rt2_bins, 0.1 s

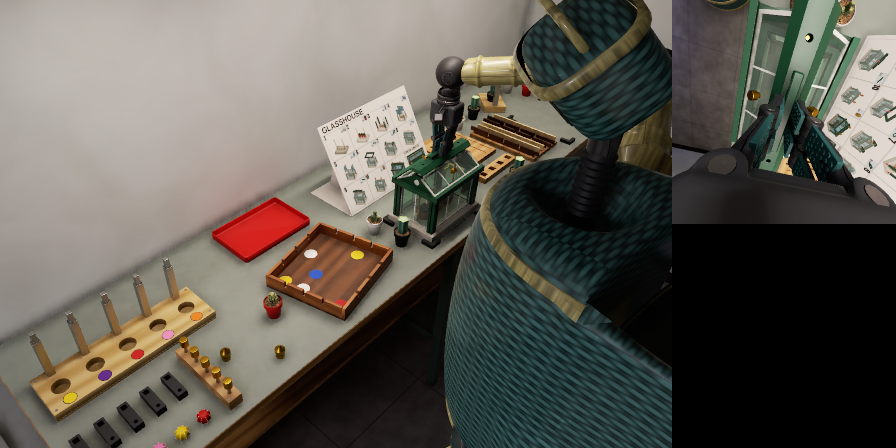R 717 -497 252, 0 1 -100, 99 12 0, 12. Base. Camera -239 676 1134, 61 -49 -62, -63 -78 0

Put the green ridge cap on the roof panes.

0 128 128 128 128 127 128 254 128 128 128
